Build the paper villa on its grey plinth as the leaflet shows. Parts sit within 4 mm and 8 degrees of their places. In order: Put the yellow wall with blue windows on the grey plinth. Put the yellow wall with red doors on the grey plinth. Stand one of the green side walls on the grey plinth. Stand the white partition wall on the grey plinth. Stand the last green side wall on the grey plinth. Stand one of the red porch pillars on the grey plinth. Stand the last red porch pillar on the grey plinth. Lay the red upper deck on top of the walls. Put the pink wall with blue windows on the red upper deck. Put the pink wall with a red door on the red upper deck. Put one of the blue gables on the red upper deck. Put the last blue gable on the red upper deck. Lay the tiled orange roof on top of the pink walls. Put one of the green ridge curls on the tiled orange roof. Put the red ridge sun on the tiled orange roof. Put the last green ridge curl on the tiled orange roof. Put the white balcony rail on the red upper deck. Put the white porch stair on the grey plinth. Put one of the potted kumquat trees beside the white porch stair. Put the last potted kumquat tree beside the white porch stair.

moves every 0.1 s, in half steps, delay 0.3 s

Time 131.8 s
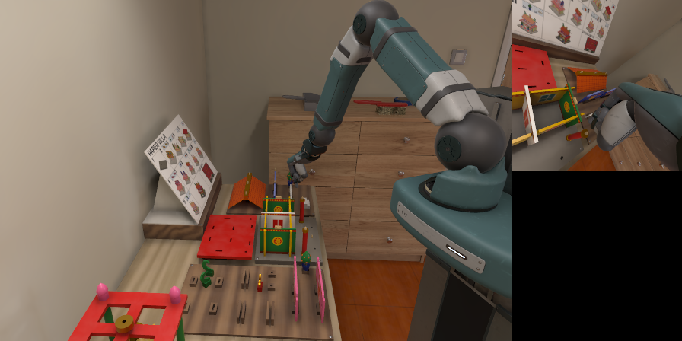C524 R533639535509599495447509584000t521544580i517547624m506543574e568509474

R415470447476460474500
R415478443476458474500
R417484441476458474500
R425490445478462476500
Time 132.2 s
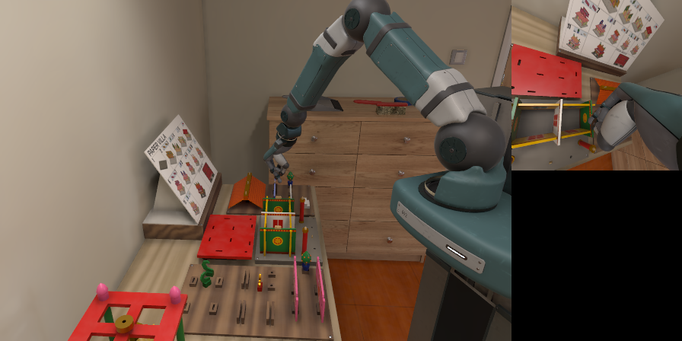C524 R517631525531594484429534562000t521544580i517547624m506543574e560508468

R439494451482468480500
R455500463486476484500
R472504476490484490500
R486506488496492494500
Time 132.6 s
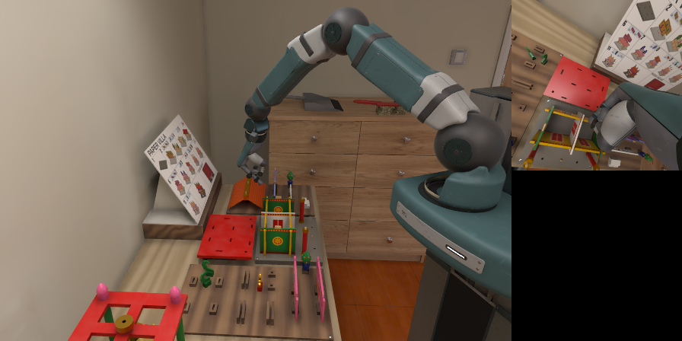C524 R502628513552584481423555533000t521544580i517547624m506543574e549516466

R496502494498496498500
R500500498
hold
hold
